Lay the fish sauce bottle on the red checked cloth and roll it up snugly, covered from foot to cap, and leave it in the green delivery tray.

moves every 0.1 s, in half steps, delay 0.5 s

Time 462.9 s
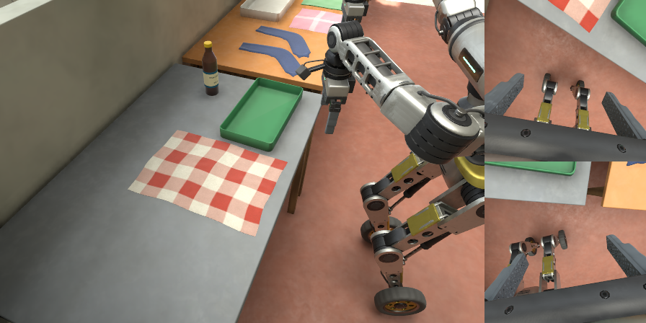C546 R586627514500600500508500600110e646568553 L555634420500600500508500600110e584590355

hold
B501500503
B504500511
B509500522
B513500533
L499502498 B517501543
R499500498 L500500497 B520501552
R498500497 B523501560
B526502567
B528502573
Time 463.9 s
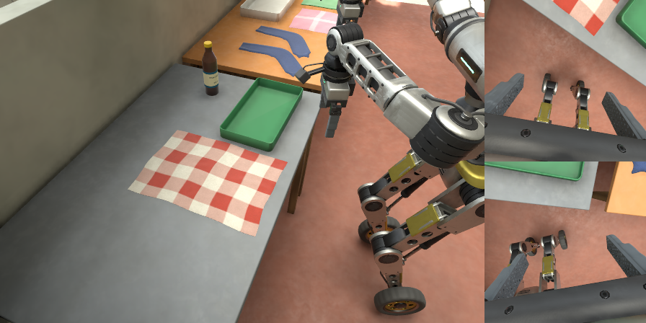C546 R580627510500600500503500600110e641568552 L554634415500600500503500600110e584590352

B529502576
B530502578
L502500499 B531502579
B530502578
B529502575
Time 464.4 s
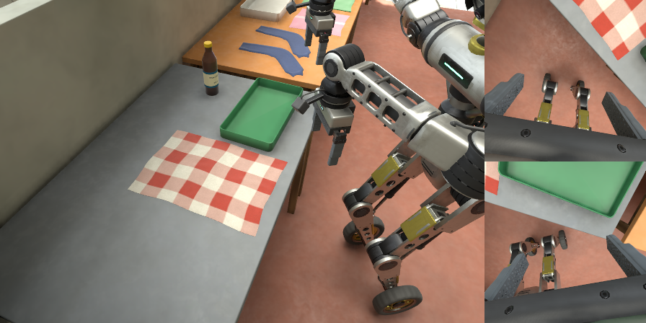C546 R553627488500600500481500598110e605567543 L548634390500600500481500598110e592590336

B527502571
B525502566
L498500501 B522502559
B519501550
B516500541
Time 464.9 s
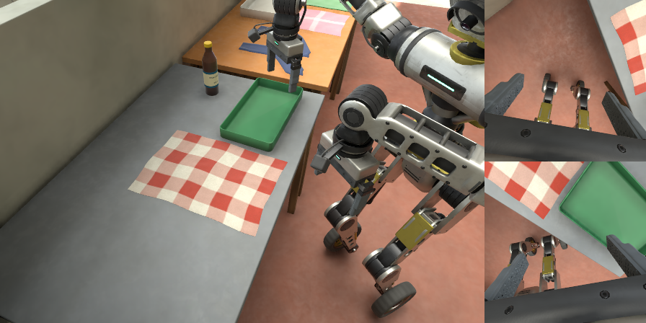C546 R527627454500600500456500590110e560567518 L549634358500600500456500590110e607590316

B512500531
B508500520
B504500509
R501500504 L500500503 B502500498
B504500487
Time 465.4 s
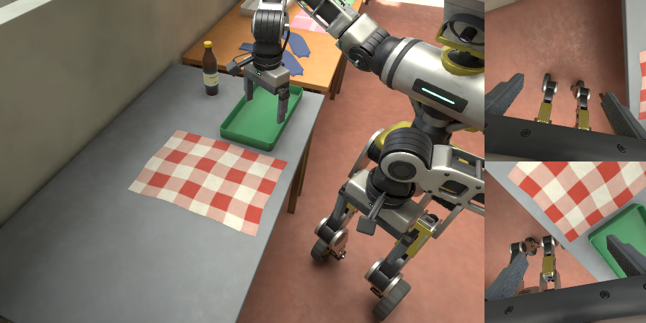C546 R514627419500600500436500577110e530567489 L557634331500600500436500577110e623590304

L498500501 B508500476
L497500500 B513500465
R498500501 B516499455
L498500501 B519499446
B521499439
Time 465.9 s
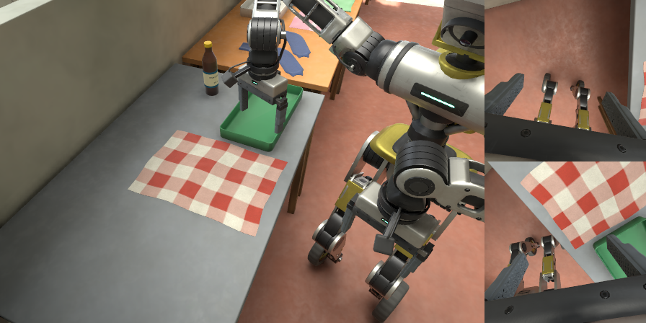C546 R511627410500600500432500573110e523568481 L559634325500600500432500573110e627590301

L498500501 B524499432
B526498427
B527498423
R500500503 L498500501 B527498421
R501500502 B527498421
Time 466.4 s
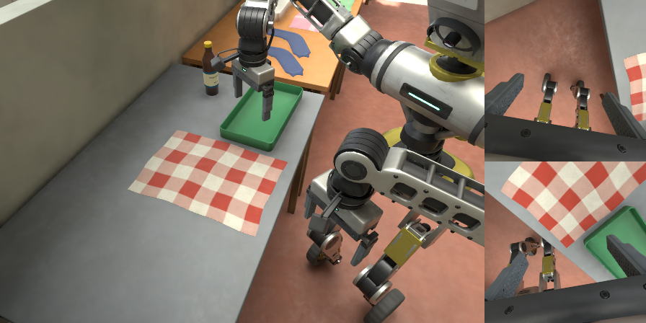C546 R505627424500600500445500583110e528568491 L539634332500600500444500583110e605590298

B527498422
B526498424
B525498428
B523498434
B520499441
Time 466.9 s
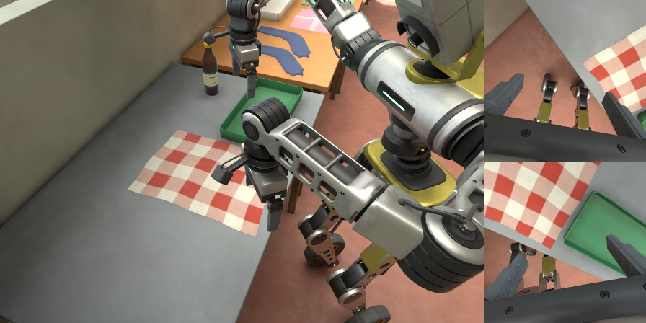C546 R500627450500600500470500595110e540568507 L506634352500600500470500595110e562590301

L502500499 B517499449
B515500458
R499500498 B511500468
L499500498 B507500479
B503500490
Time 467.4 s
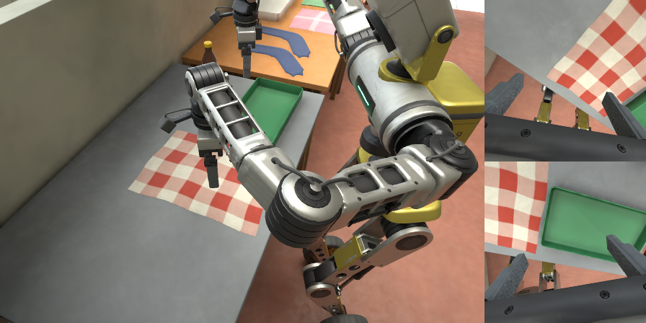C546 R502627476500600500497500600110e557568520 L482634380500600500497500600110e521590316

L500500497
R499500498 L500500497
hold
R500500500
hold
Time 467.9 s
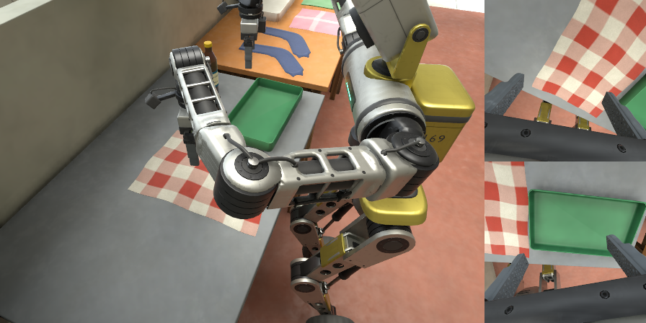C546 R506627487500600500510500600110e567568524 L474634394500600500509500600110e501590328

hold
R494502512502502506500 L504502489500492500496
R486506528504504515500 L512504476500482500486
R479514548505506526500 L523506458500468500500
R472522566508506537500 L529510443500456500489
R468532574510508543500 L533518435500450500500
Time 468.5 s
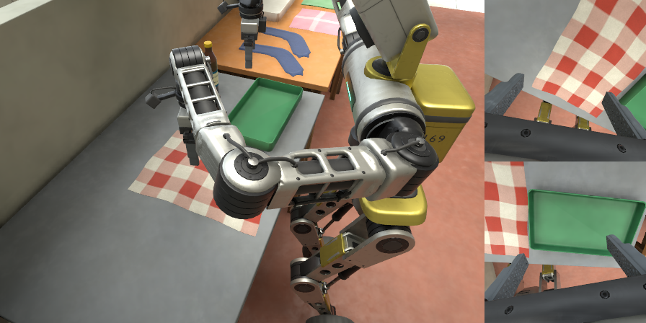C546 R506627486500600500510500600110e567568524 L474634394500600500509500600110e501590328

R468538577511510544497 L534524432500448500489
R468544574511510544500 L534528432499446498500
R467546570509508546500e542686509 L532530433499446498489
R468550567511510547500e544688485 L532536436500446500500
R470552570512512546500e551660464 L530542437500446500489
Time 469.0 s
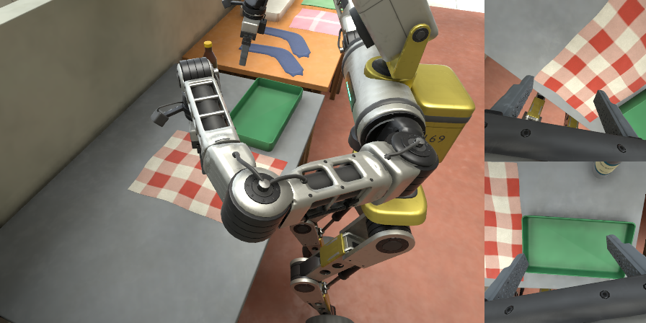C546 R501630496482598504514498599110e574576530 L478636385500600500487500599085e505591319

R471552567512512546500e553626455 L528548441499446498500
R468552564511510544497e550602450 L526552448499446498492
R465556556510508540507 L523560458500452500500
R465552546508508531500 L519562466500460500500
R471542532506506521500 L510552477500474500500
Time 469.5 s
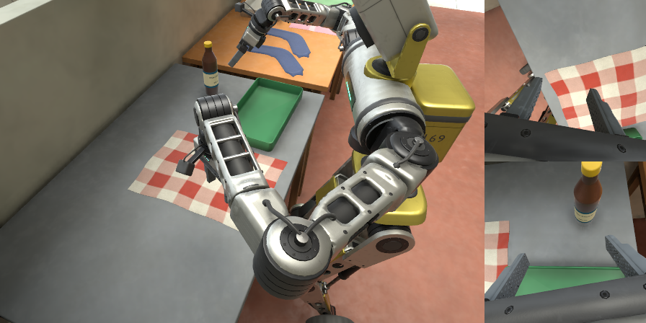C546 R492643517441579516524498597107e587618534 L488645365499600500436499577052e516595301

R479528518503502510500 L505538486500486500500
R489516508 L502520496
L502506499500500500503
L500500500500500500500
L500500500500500500495
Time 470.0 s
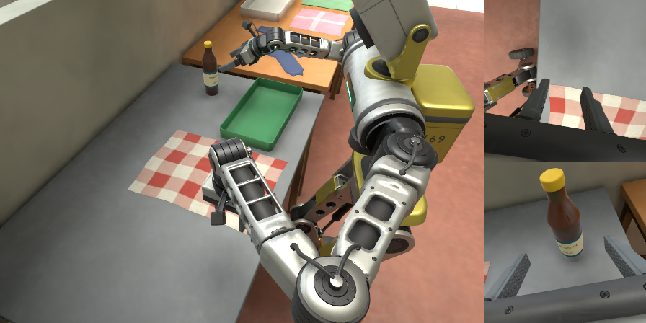C546 R484656531421554527532500595104e597644522 L494659354500600500411500545044e527602290

hold
hold
hold
R490506503501500502503
R478514507501500502492
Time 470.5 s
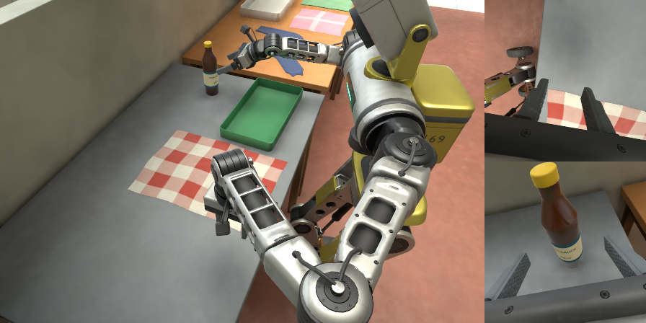C546 R481660533418550528533500594104e596646521 L494664352500600500408500539047e529604289

R464524509500500500500
R454530512500500500492
R448532514
R449532516500500500497e451516492
R460524513e461514492
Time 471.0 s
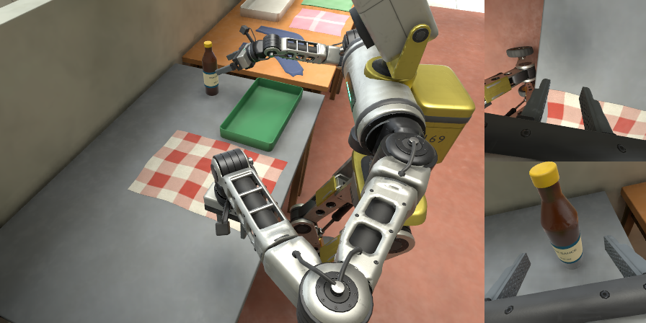C546 R479661534418550529533500594107e596647521 L494664352500600500408500540042e528604289

R473516508e474508495 L500500500
R488508504e488504497
hold
R500500500
R500500500500500500492
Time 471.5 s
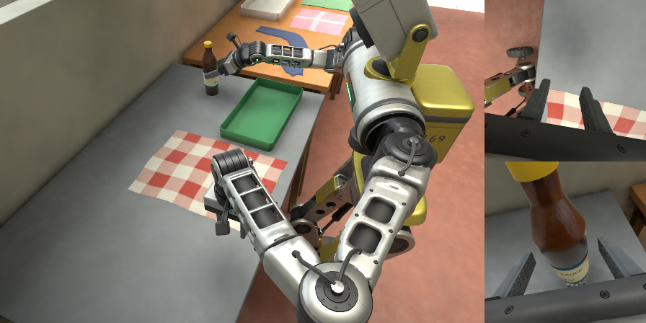C546 R468668537418550529533500594088e584649520 L494664352500600500408500540042e528604289

hold
hold
hold
R500500500500500500460
R500500500500500500460
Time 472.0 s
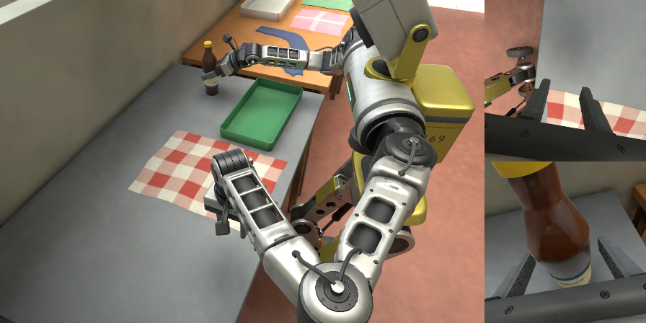C546 R464670538418550529533500594087e581650519 L494664352500600500408500540042e528604289

R499500498500500500460
R499500498500500500490
R500498500500500500490
R500488500500500500490
R500476500
R500452500
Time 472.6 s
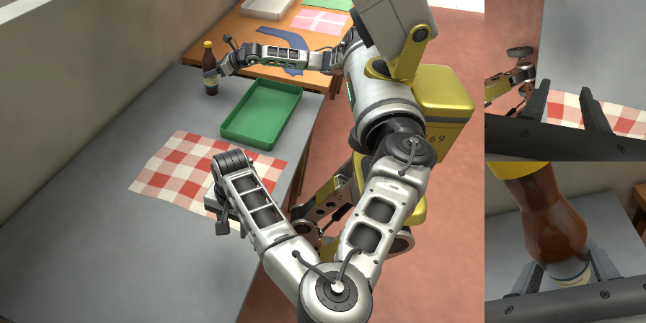C546 R464670539418550529533500594057e581650519 L494664352500600500408500540042e528604289

R500438500
R500442500
R502460499
R502478499
hold
hold
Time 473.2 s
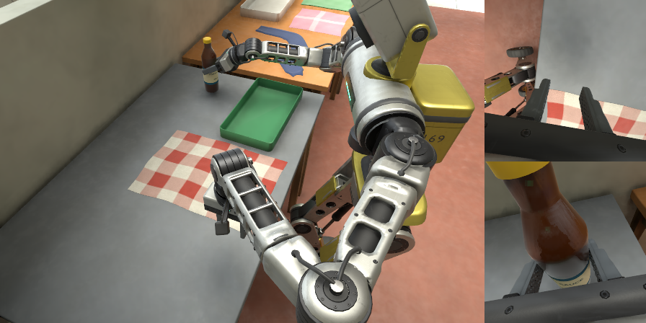C546 R464664539419551529533500594057e580648521 L494664352500600500408500540042e528604289

R502490486494504499500
R503484468486510495500e479514488
R505478441476520491500
R509478418466528485500
R512480403462530483500
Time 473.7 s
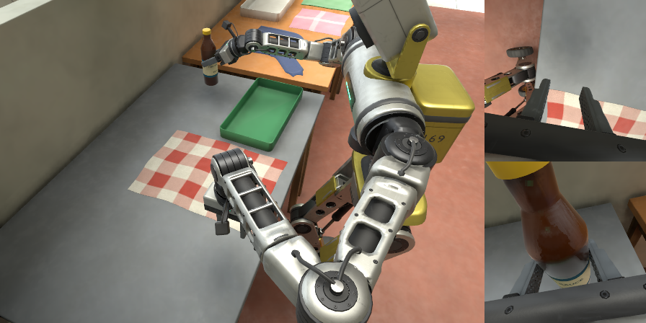C546 R464658538418550529533500594057e580645524 L494664352500600500408500540042e528604289

R513486395460532483500
R513492390457534483500e420510467
R511496389457534483500e425492477
R513502388458532481500e434482485
R513508388458532481500e436480481
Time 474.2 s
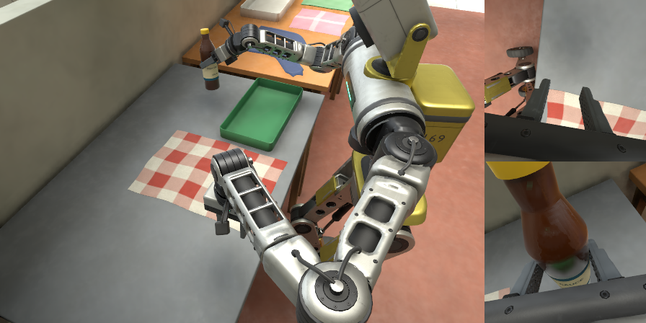C546 R466654524429564530549515586057e572648521 L494664352500600500408500540042e528604289

R513512388458534481500e442484476
R513514388457534483500e448486474
R512516386457534483500e454488475
R512518386457534480500e461492474
R512522386457532480500e466492475
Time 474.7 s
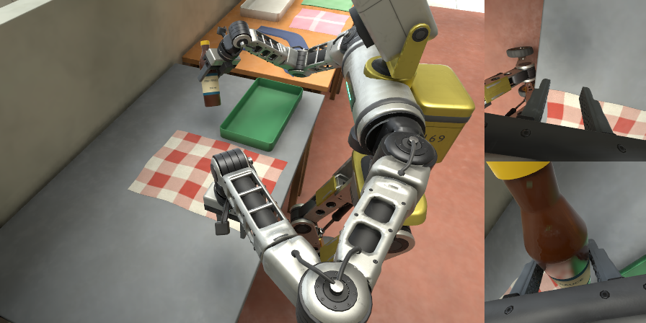C546 R469654495449584520576533557057e552648514 L494664352500600500408500540042e528604289

R513526388457532483500e476494481
R513530390457534483500e483500480
R510532390456534481500e489520468
R509538393456532481500
R509544396458532481500
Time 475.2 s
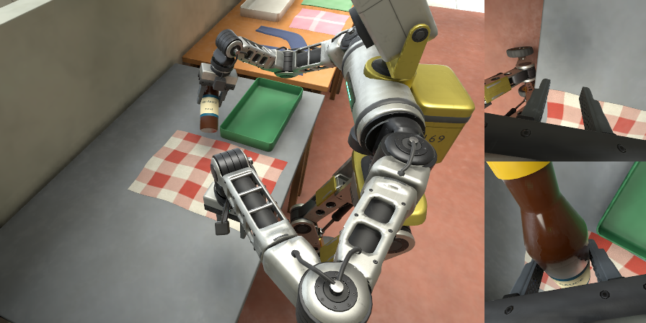C546 R472659465468595498593532516057e538644507 L494664352500600500408500540042e528604289

R509552406462528483500
R508558414469522488500
R507560432480514493500
R504554449489508496500
R504538469
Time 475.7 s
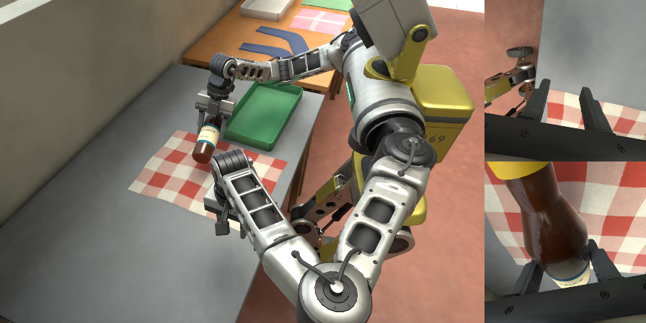C546 R474669437478593469596514476057e534648499 L494664352500600500408500540042e528604289

R502522483
hold
hold
hold
hold
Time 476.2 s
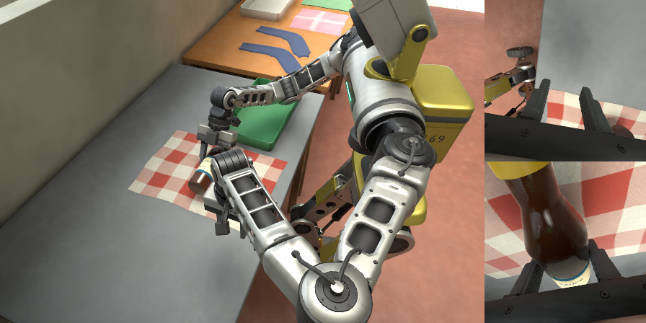C546 R476684418480587455592500460057e538659488 L494664352500600500408500540042e528604289

R500498500
R500500500
R502504499
R503506500e508508494
R501508502e509508496
R500506500
R500506500
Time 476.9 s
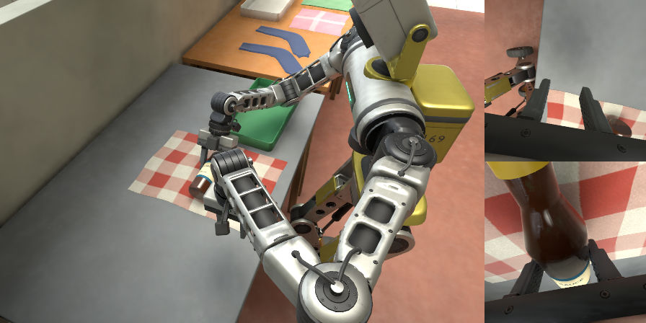C546 R476686417480587455592500460057e539660487 L494664352500600500408500540042e528604289

R500506500
R501508502498500501500
R501508502
R500496500
R501496502
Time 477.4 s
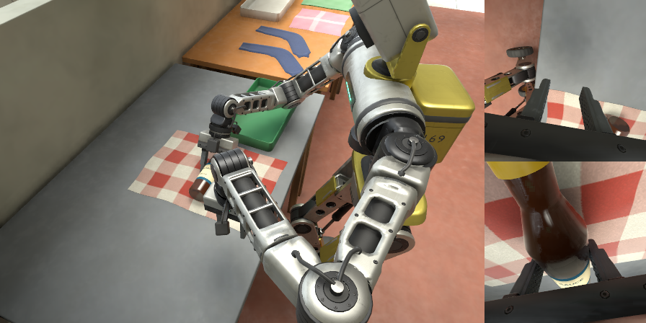C546 R476689417480587455592500460057e540661486 L494664352500600500408500540042e528604289

hold
hold
hold
hold
R500500500500500500525
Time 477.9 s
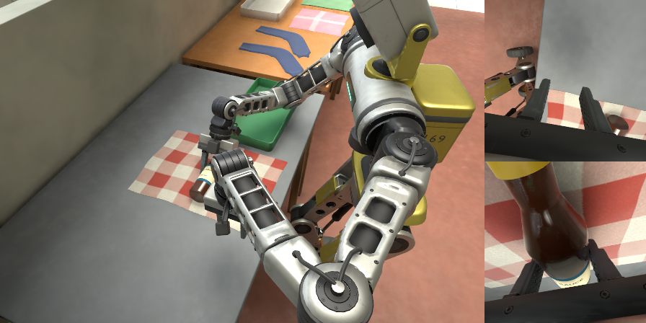C546 R476690417480587454592500460057e541662486 L494664352500600500408500540042e528604289

hold
hold
hold
R500498500
R502484499
R503464500500500500497 L501500502
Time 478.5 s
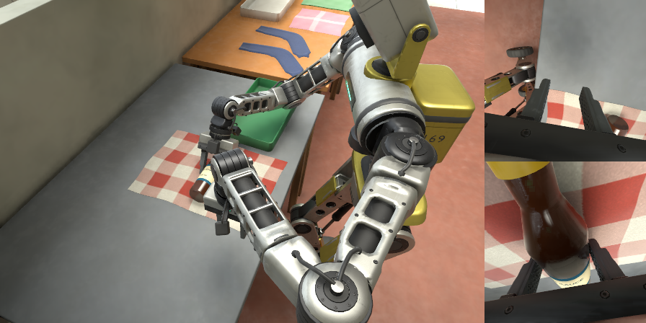C546 R476690417480587454592500460062e541662486 L494664352500600500408500540042e528604289

R511442504503500498507 L503504508
R526430508509500496490 L506508518
R553442517517500492492 L511516534
R579464525522498489487 L515524546
R594486532528498487500e498480531 L517530552
R601502534530500487481e493464548 L517534552
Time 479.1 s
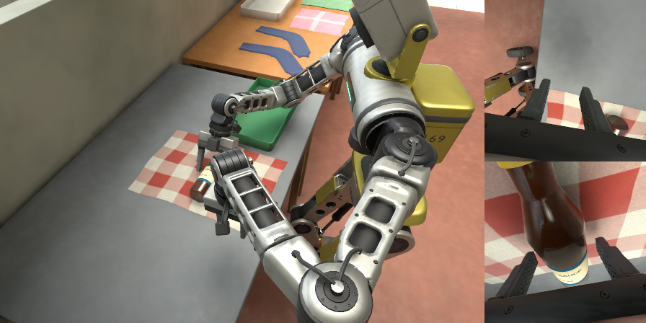C546 R476686417480587454592500460080e540661486 L494664352500600500408500540042e528604289

R605516536529500486500e491456552 L516538551
R604526535529500486492e491456544 L516542548
R600538533529500486500e491460534 L513548540
R590548530526500485500e490464527 L511554534
R571556524519500488500e494474522 L508556527
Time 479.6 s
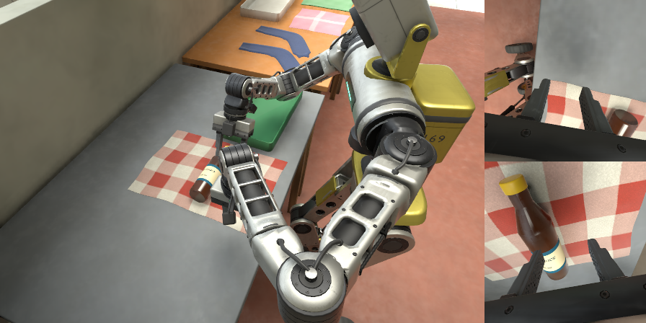C546 R492673422486594469592500461061e536655491 L497669362500600500408500540042e521606294

R550558517511500494500e504490515 L504554519
R530544510505500496500 L504542509
R512526503502500499503 L504526505
R503514500 L500512500
R503506500500500500495
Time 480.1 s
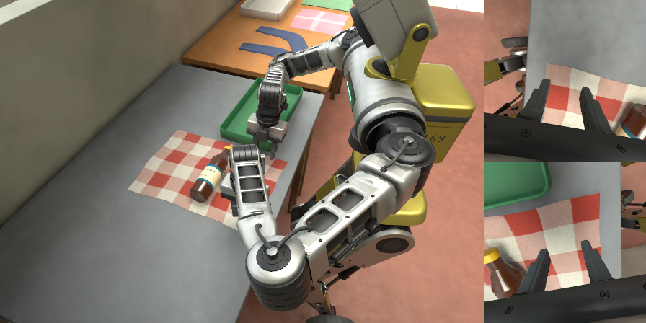C546 R518681431498600495592500460044e534645502 L501681374500600500408500540042e513613304

L500500500
L500500500
hold
hold
hold
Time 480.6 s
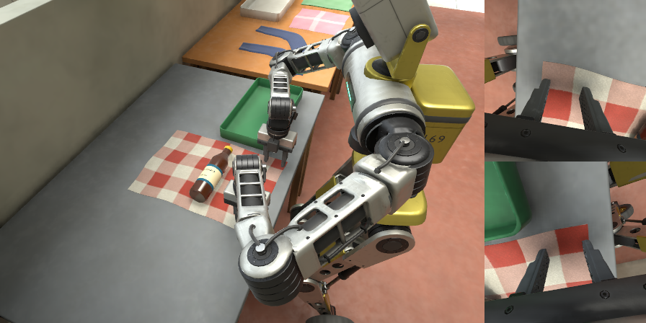C546 R526691433500600500592500460047e536644504 L502691377500600500408500540042e511618308

R497500500 L498502501
R497504500 L497504502
R498506501 L498506501
R500508500 L500508500
R500510500 L500510500
R500510500 L500510500
R500508500 L500508500
R500500500 L500500500
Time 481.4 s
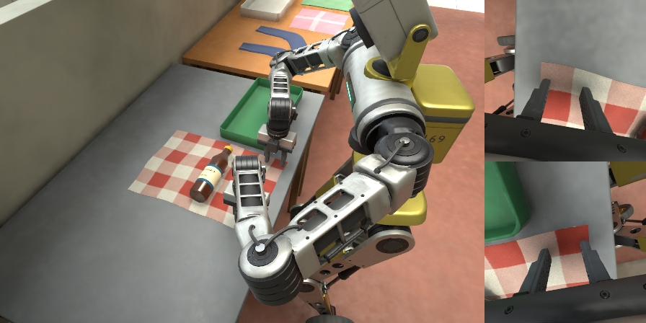C546 R526692433500600500592500460041e536645504 L502691377500600500408500540042e511618308

hold
hold
hold
hold
hold
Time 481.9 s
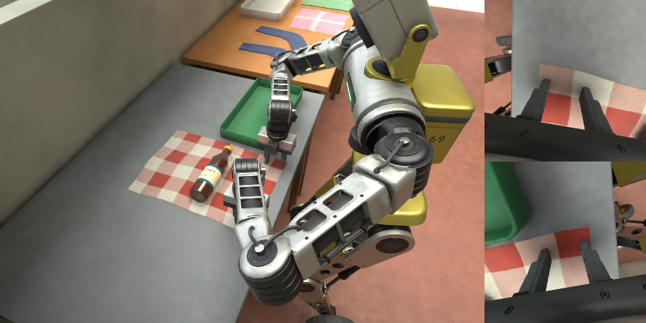C546 R526693433500600500592500460041e537645505 L502693377500600500408500540042e511619308

R500504500 L500504500
R498508501500500500490 L498508501500500500490
R494508502 L495508504
R489508506500500500490 L491508504500500500490
R485508506500500500490 L486508505500500500490
R486508508502500499490 L485508504500500500490
R486508508502500499490 L485508504501500502490
R486508508501500502493 L485508504501500502492
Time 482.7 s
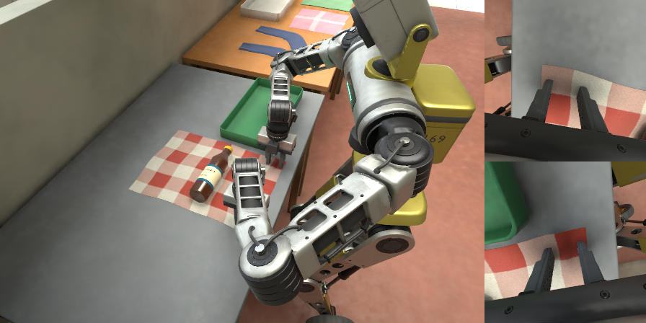C546 R526693433500600500592500461032e537645505 L502693377500600500408500540033e511619308

R486508508501500502494 L486508505500500500494
R486508508 L486508505
L490508503
hold
hold
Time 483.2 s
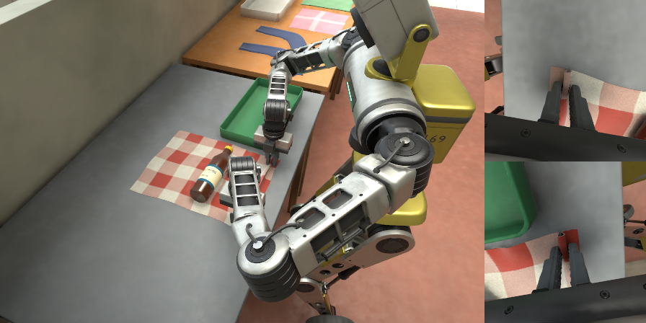C546 R523693434501600500592499461007e536644505 L499693378500600500408500540009e510619309

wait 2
R490496507 L488494501
R480480513 L479480506
R466456518501502502500 L465458514500498503500
R457442523 L453442518
R443444528 L440444523
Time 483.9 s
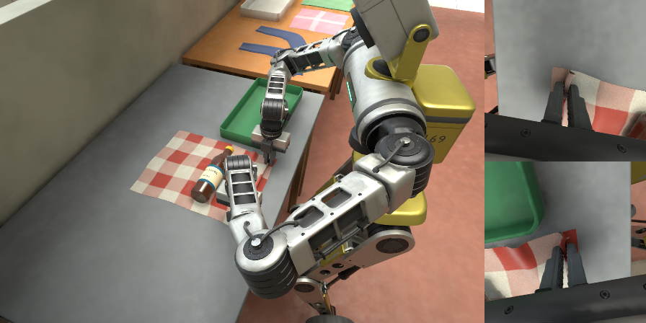C546 R521693435501600500592499461007e536643506 L497693379500600500408500540009e509619311

R431454532 L429454529
R425464534 L423464531
R425472534 L424472529
R427482533 L427482530
R430492530 L430492530
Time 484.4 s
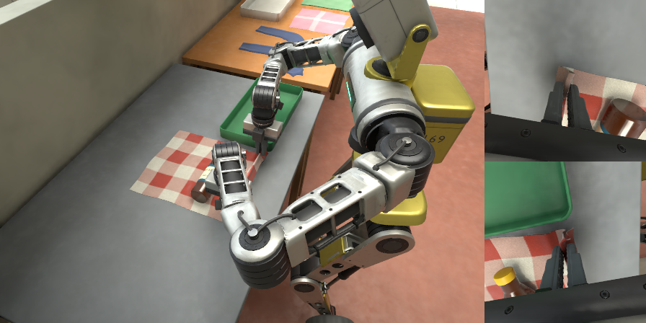C546 R513684439500600500592500460007e534639508 L489684382499600500408499539008e507616313

R436506528 L435504527
R444516525 L441516522
R451526522 L452528519
R460536517 L459536516
R472542513 L470542510
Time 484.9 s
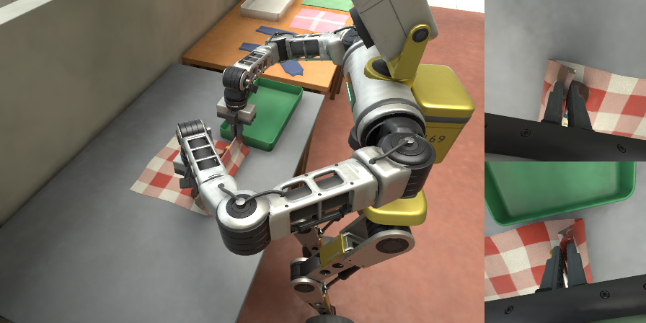C546 R493676448500600500592500460007e531631509 L469676391500600500408500539008e501612325

R482546509 L479544506
R491544504 L491544502
R498542501 L497540500
R503532500 L503534498
R504522499500500500506 L505524496500500500505
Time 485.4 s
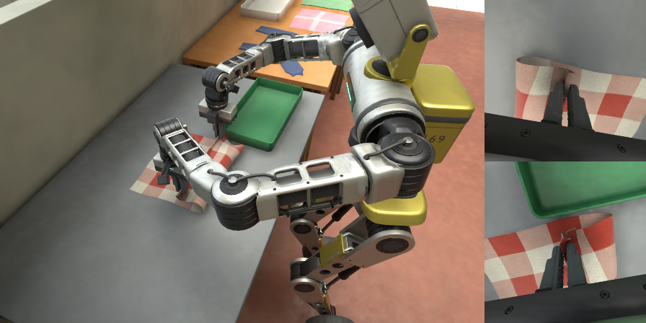C546 R480682454500600500592500460007e529630507 L456682397500600500408500539008e498615338

R504512499 L505514496
L503508498
R502502499
hold
hold
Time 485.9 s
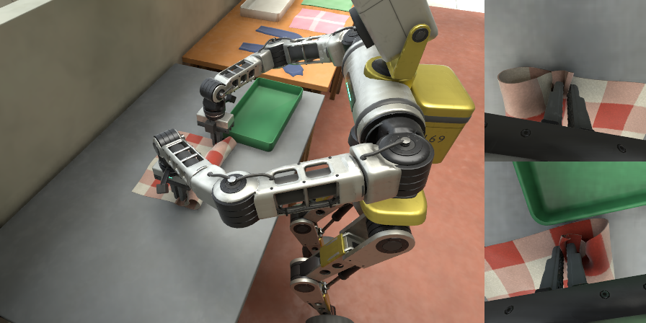C546 R478691454500600500592500460007e529634505 L454691397499600500408499539009e498620342

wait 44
R500498500 L500498500
R500484500 L500486500
R500468500500500500504 L499470498500500500505
R500446490 L502448493
R504430475501500502507 L506430485
R505434446 L517428462
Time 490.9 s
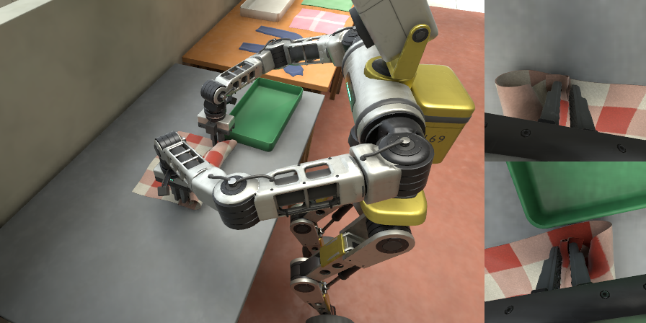C546 R478692454500600500592500460013e529634505 L454692397499600500408499539013e498620342

R505450421501500502507 L525436441
R507470402 L531448424
R509486396501500502506 L535456416500500500503
R511502394 L538464411e537472412
R508512401501500502503 L540468410499500498504
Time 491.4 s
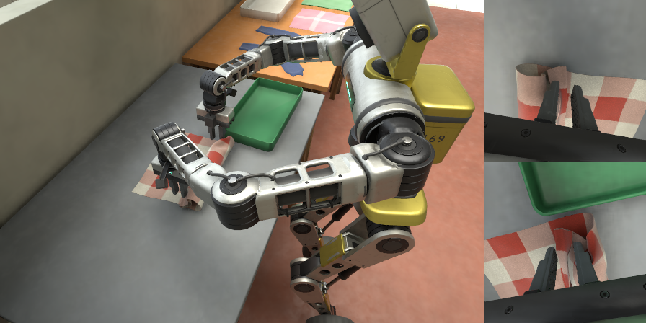C546 R478683453500600500592500460024e527631505 L455684396499600500408499539018e498615338

R506518425 L540472410
R504516452 L536476415
R502512476 L528482431
L521488454
L510494477
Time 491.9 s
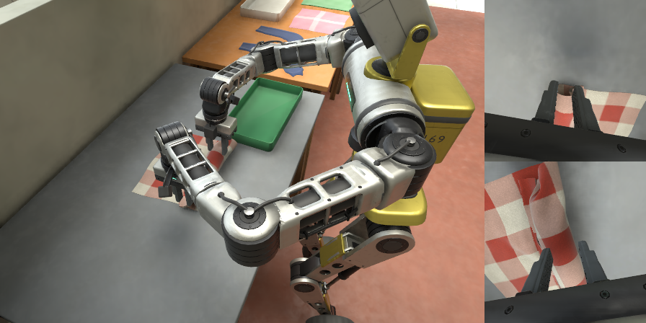C546 R481674427498600501592502460037e517630488 L463668375498600500408498539021e505607316

hold
hold
hold
R494512502500500503500
R486522505
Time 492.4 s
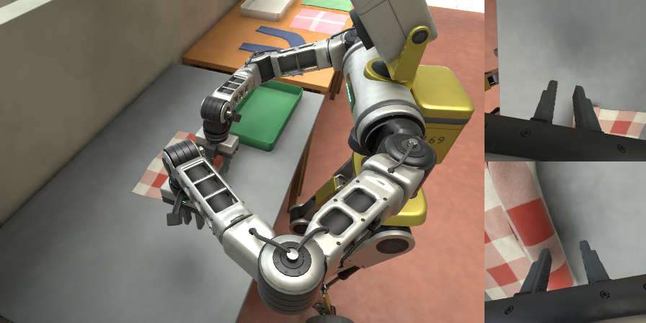C546 R482677415498600502592503460040e514632478 L472662356499600500408499539023e517604299

R477516512501500502500
R468504514
R460504517
R454504522
R451506525
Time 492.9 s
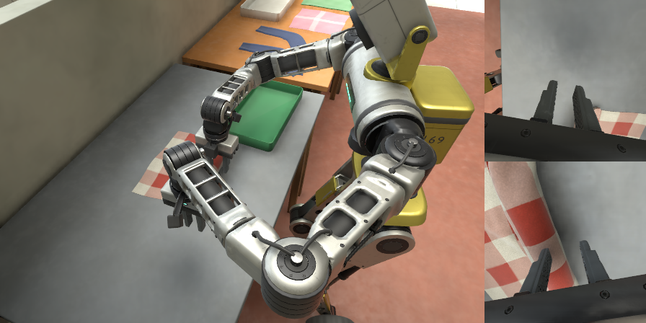C546 R481678415497600501592503460040e514632479 L472662355499600500408499539023e517604298

R450508523
R450508523
R450504523
R448506524
R446506528
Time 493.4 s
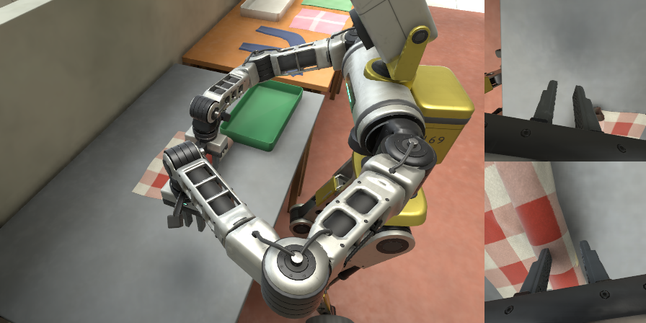C546 R472679419496600502592505460040e513630478 L472662355499600500408499539023e517604298

R446508528
R451510525
R463510520
R475506514
R488496507
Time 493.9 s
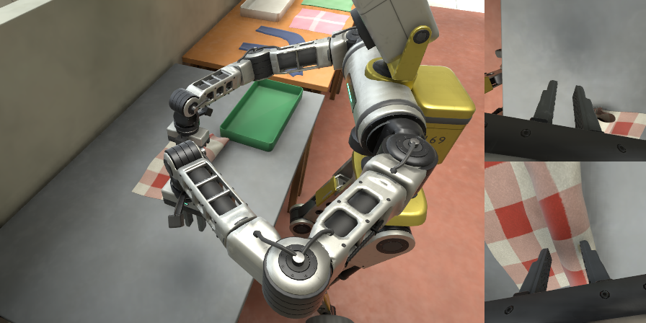C546 R459678424497600501592503460040e511626475 L473661355499600500408499539023e517604298

R500486500502500503492
R520482490504500509500
R540486483506500515492
R553496477508500517500
R558504477506500515500
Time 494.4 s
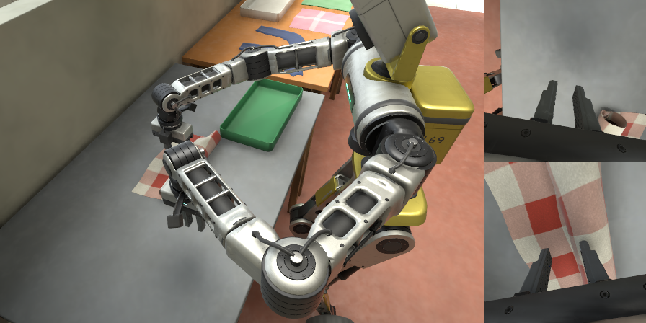C546 R448679430497600501592503460040e509623469 L472662355499600500408500539023e517604298

R544512482504500509500
R526514488502500503500
R511510494
R503504498500500500503e506508501
Re504508499
